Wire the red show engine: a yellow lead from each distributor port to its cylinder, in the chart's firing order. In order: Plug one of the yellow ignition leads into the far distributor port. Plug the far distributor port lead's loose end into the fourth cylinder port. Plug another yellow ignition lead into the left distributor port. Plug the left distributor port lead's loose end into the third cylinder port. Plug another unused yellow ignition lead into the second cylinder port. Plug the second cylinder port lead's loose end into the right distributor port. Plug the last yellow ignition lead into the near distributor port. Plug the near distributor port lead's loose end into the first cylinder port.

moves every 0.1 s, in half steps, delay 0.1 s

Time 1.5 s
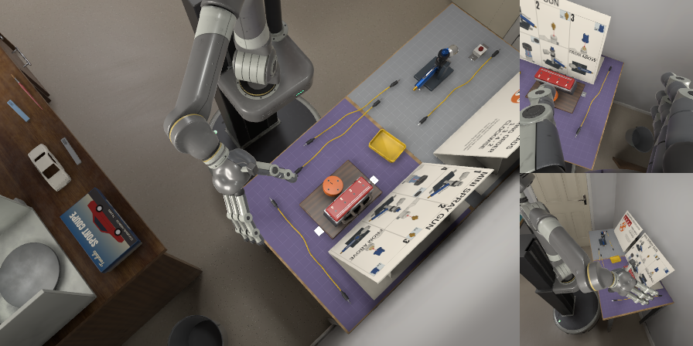C571 R483762318560565453447489416152t500408676i530590678m500590678r470590678e469703444

hold
R500496500
R500488500e500488500
R500476500e500476500
R500468500e500466500
R500458500e500462500
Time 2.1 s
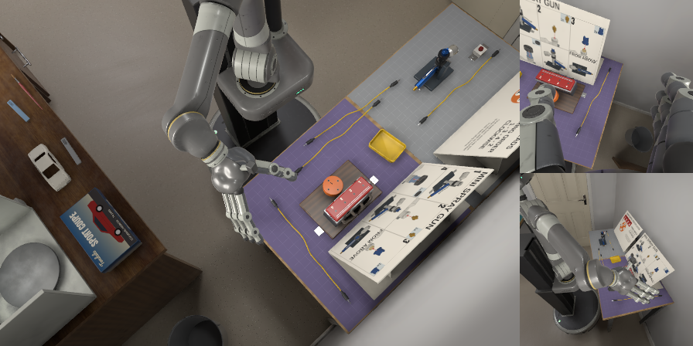C571 R482758318560565453447489416152t500408676i530590678m500590678r470590678e469700444

R500450500e500460502
R500454500e500460502
R500460500e500460500
R500462500e500460500
R500460500e500460500
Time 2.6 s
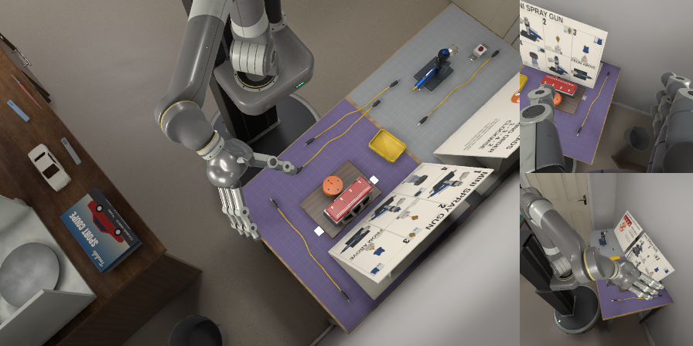C571 R482745318560565453447489416152t500408676i530590678m500590678r470590678e469689445

R500460502e500460500
R500458500e500460500
R500462500e500460500
R500462500e500460500
R500460500e500460500
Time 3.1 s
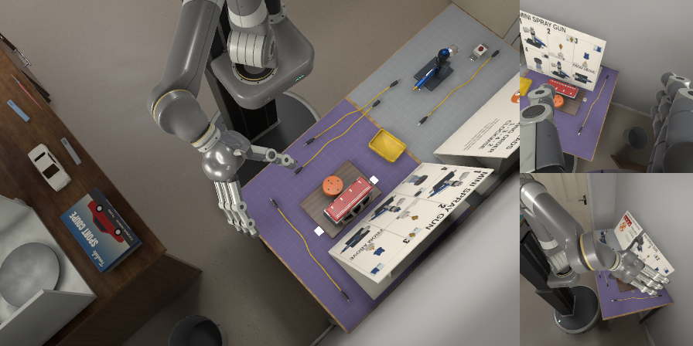C571 R482734318560565453447489416152t500408676i530590678m500590678r470590678e469678445

R500460500e500460500
R500462500e500460500
R500462500e500460500
R500460500e500460500
R500460500e500460500
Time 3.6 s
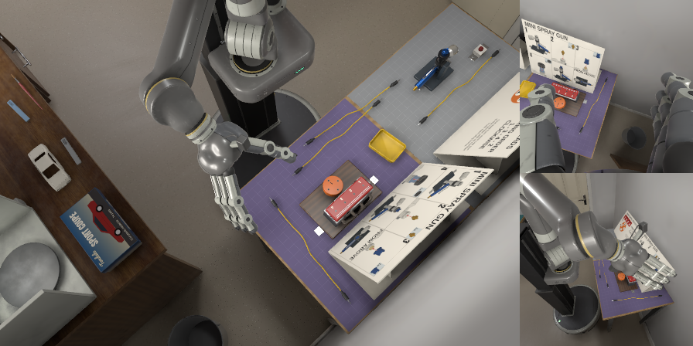C571 R482723318560565453447489416152t500408676i530590678m500590678r470590678e469667445

R500462500e500460500
R500468500e500460500
R500476500e500464498
R500488500e500480498
hold
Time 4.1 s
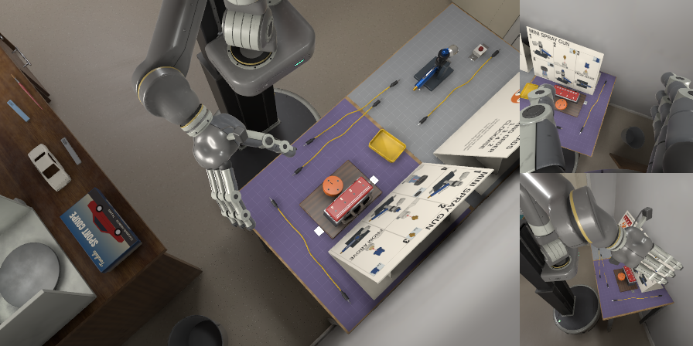C571 R482714318560565453447489416152t500408676i530590678m500590678r470590678e469656444

hold
hold
hold
hold
B499500497
B497500489
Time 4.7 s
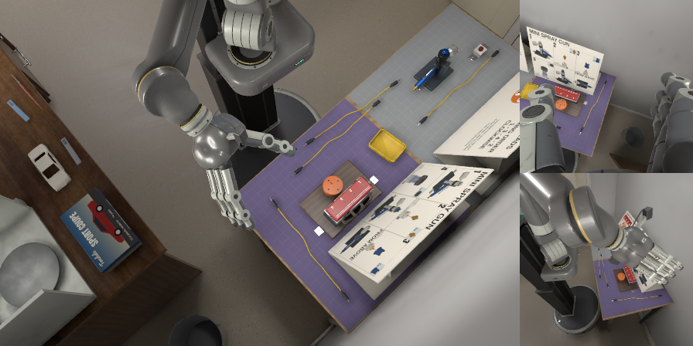C571 R482714318560565453447489416152t500408676i530590678m500590678r470590678e469655444

B494500477
B492500465
B489500455
R498498500 B487501447
B485501439
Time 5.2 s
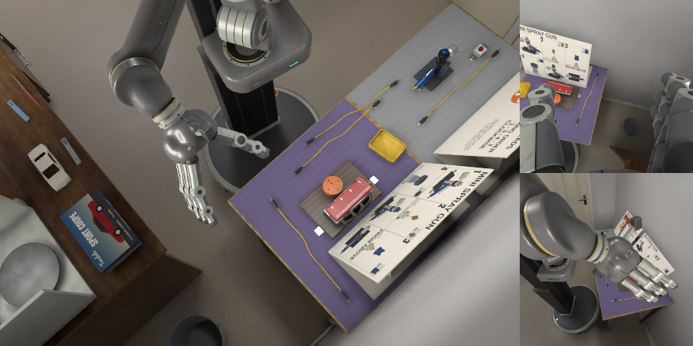C571 R463714320554565446437489423152t500408676i530590678m500590678r470590678e466655447

B483501433
R498500500 B481501428
B481501425
B481501424
B481501424
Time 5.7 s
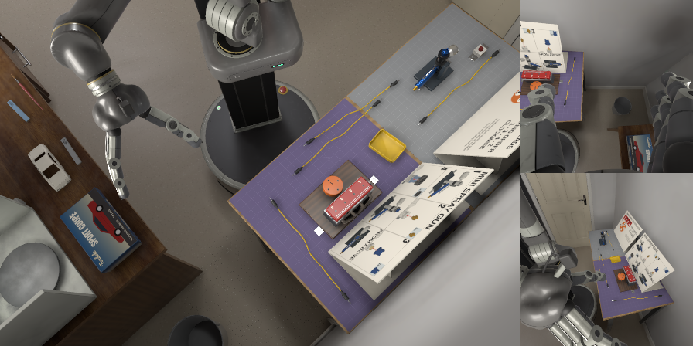C571 R422714334537565433419489443152t500408676i530590678m500590678r470590678e459655454

B482501426
B483501430
B484501436
B485501443
R502500500 B487501452
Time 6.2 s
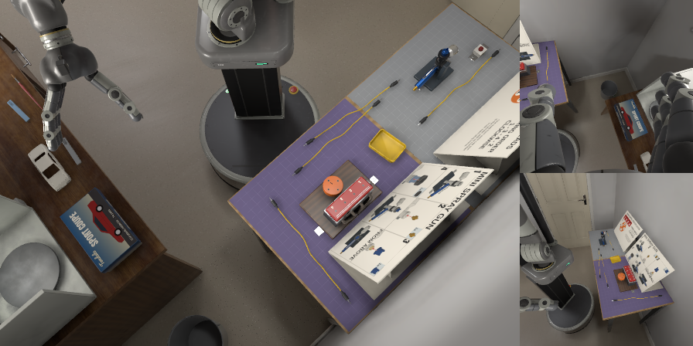C571 R386714357518565426406489467152t500408676i530590678m500590678r470590678e454655463

B490501462
R502500498 B493500472
R501500496 B496500484
R504500497
B499500506
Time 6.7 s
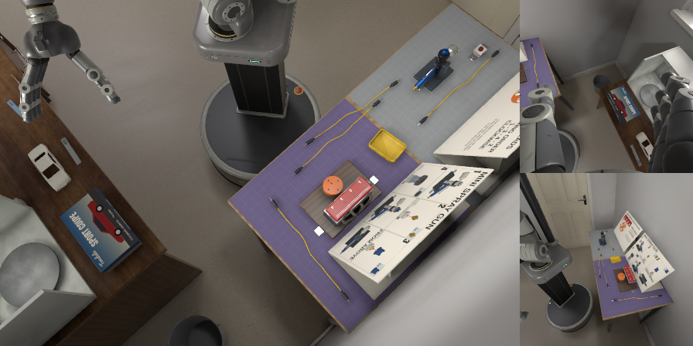C571 R374714369510564424403489478152t500408676i530590678m500590678r470590678e453655468

B498500518
B497500530
R502498500 B496500540
B494500550
R502500498 B493500558
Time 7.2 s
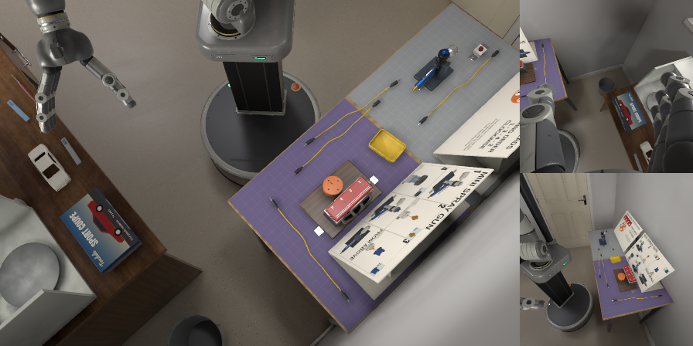C571 R386714363518565426406489468152t500408676i530590678m500590678r470590678e454655469

B493500565
B492500570
B491500574
B491500576
B492500576
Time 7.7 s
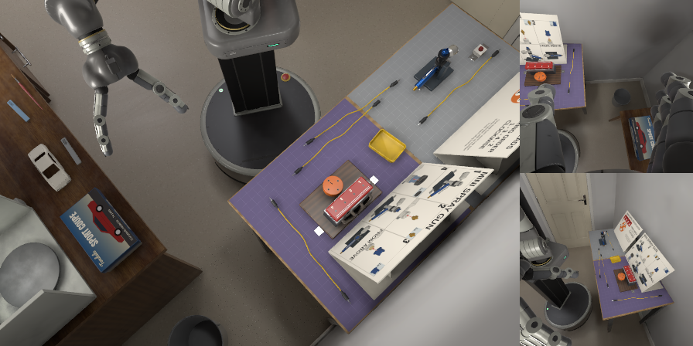C571 R416714354534565432416489447152t500408676i530590678m500590678r470590678e458655474

R500500500 B492500575
B492500571
B492500566
B493500560
B494500551
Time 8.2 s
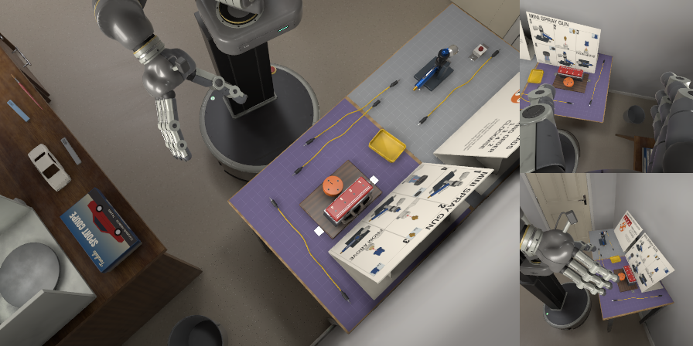C571 R456714354553565445436489424152t500408676i530590678m500590678r470590678e460655480

B495500541
B496500531
R498500500 B497500520
R498500498 B499500508
R496500499
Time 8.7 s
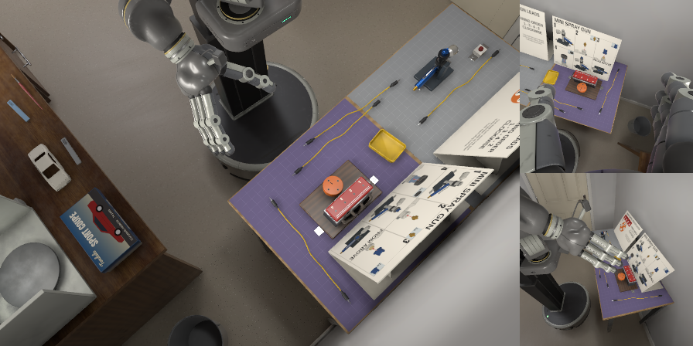C571 R472714357559565452446488417152t500408676i530590678m500590678r470590678e460655483

R498500498
hold
hold
hold
hold
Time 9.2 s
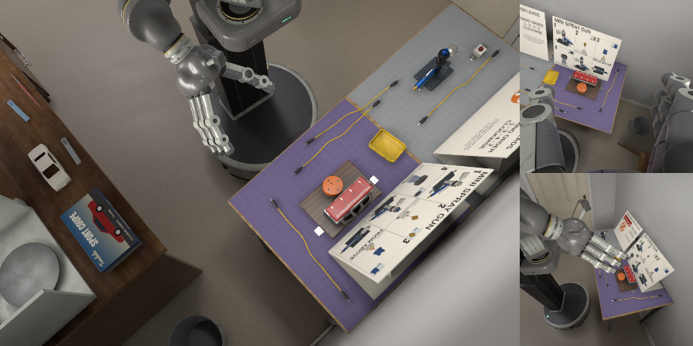C571 R472714357559565452446489417152t500408676i530590678m500590678r470590678e460655483

Ri500502499r500502499
Ri500510495r500510495
Ri500520490r500520490
Ri500523487r500523487
Ri500524484r500524484
hold
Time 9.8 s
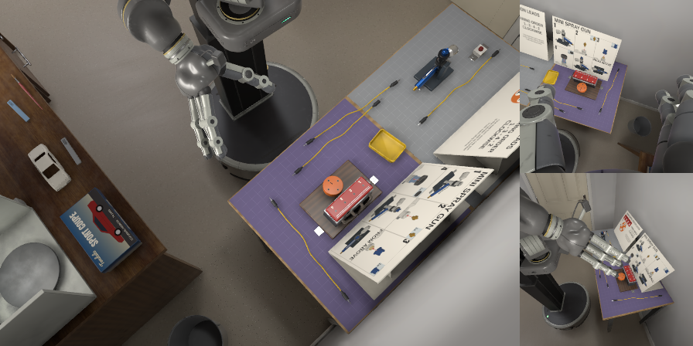C571 R472714357559565452446489417152t500408676i530608669m500590678r470608669e460655483

Ri500509492r500509492
Ri500503497r500503497
Ri500502498r500502498
R500508500498498502500t500508500i500503497m500493500r500503497
R504522501495494507500t500512500m500488500
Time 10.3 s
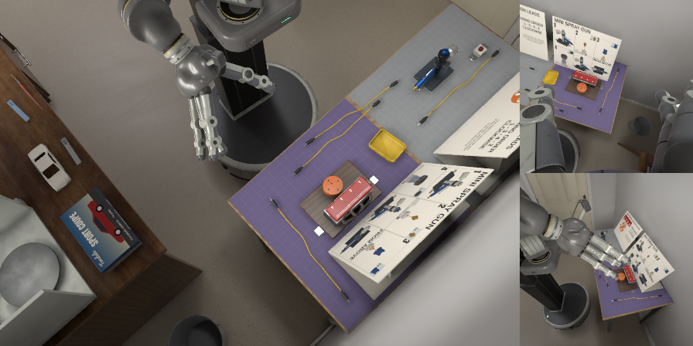C571 R472714357559565452446488417152t500408676i530622660m500590678r470622660e460655483

R507536503490490514500t500511500m500489500
R509548503484482523500t500509499m500490499
R511552502479476530500t500507499m500489499
R511556504476472535500t500507500m500489500
R511556504474468539500t500507500m500488500
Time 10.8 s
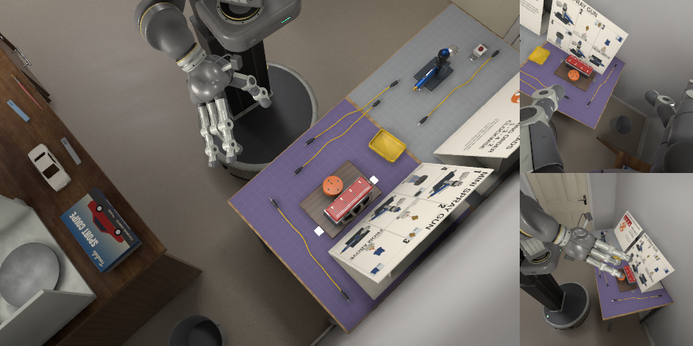C571 R474727357554569452465466413123t500424676i530621661m500570678r470621661e460655483

R511554504475466541500t500507500m500488500
R509552505477466541500t500508500m500488500
R509548503479466540500t500508499m500488500
R511546502481466542500t500508499m500488498
R509546503481464542500t500509499m500488493
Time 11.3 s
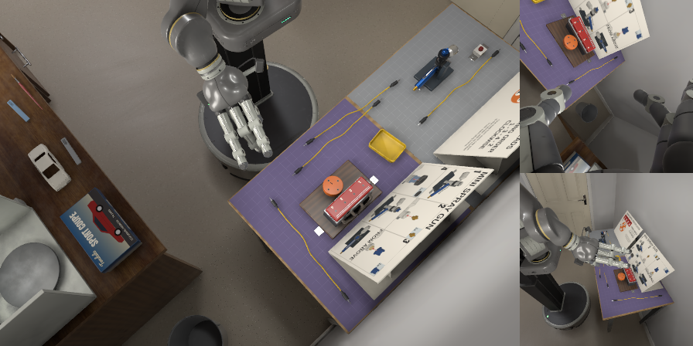C571 R476740358544575451507442419098t500433676i530621661m500554678r470621661e460655484

R509542503483462540500t500509500m500488488
R509540505485462539500t500510500m500487485
R509540503485462541500t500510500m500489489
R509540503487462541500t500510497m500490494
R509540503489462541500t500512490m500491498
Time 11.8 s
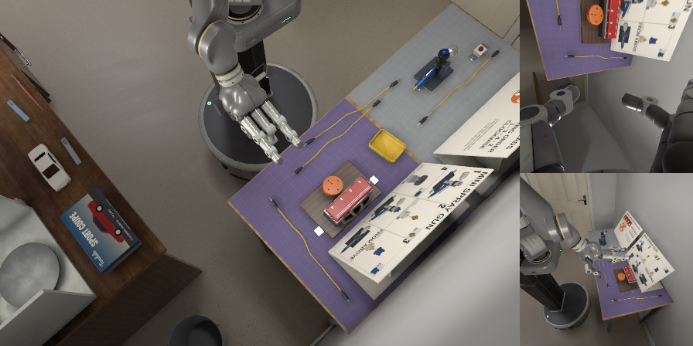C571 R478753359529582451562445445061t500447675i530621661m500532661r470621661e461655483

R509540503489460541500t500512486m500495499
R507540503490460538500t500513485m500496500
R509538503492460538500t500511490
R508536501495458540500t500508495
R506538501497458539500t500506499
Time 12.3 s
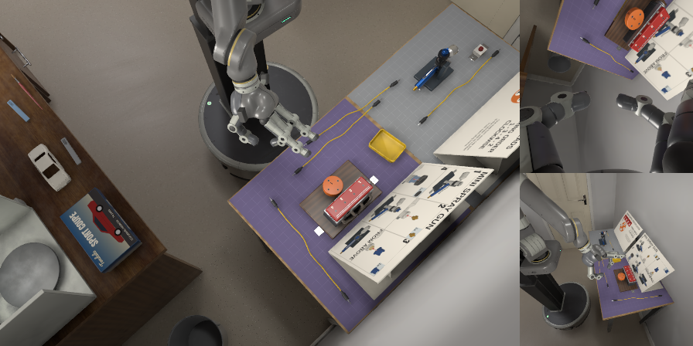C571 R480765359516586452594472481034t500467657i530621661m500524660r470621661e461655478

R507538503497458539500t500505501
R509538503499458539500
R509536503499458539500t500504500i500503497m500496499r500503497
R509538503501456538500t500500501i500504496m500499500r500504496
R507538503503456538500t500502499i500502498m500495498r500502498
